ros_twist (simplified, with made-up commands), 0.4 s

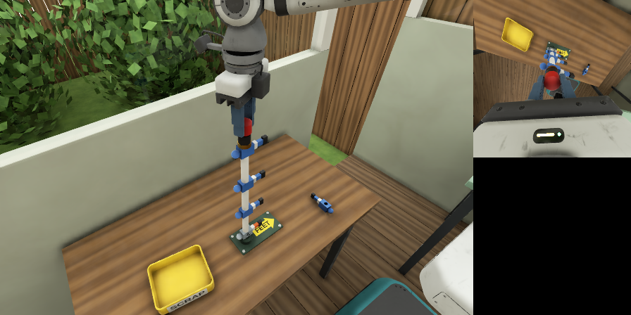R 526 420 455, 0 0 -100, 47 -88 0, 31. Camera 174 643 751, 64 -37 -68, -52 -85 -3

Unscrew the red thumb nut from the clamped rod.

twist: {linear: {x: 0.000, y: 0.000, z: 0.000}, angular: {x: 0.00, y: 0.00, z: 0.00}}
gripper: {position: 0.041}
